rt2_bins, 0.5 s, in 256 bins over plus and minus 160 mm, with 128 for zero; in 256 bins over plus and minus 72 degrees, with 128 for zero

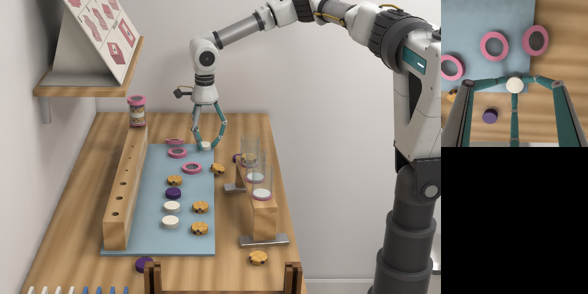R 462 -519 27, 0 0 -100, -59 -81 0, 38, tips 0 -25 199, 22 13 199, -22 13 199. Base. Camera 685 1235 868, -14 -89 -43, -99 15 1

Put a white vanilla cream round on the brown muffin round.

0 118 162 174 128 128 128 206 128 128 128 128 128 128 128 128 128 128 128 128
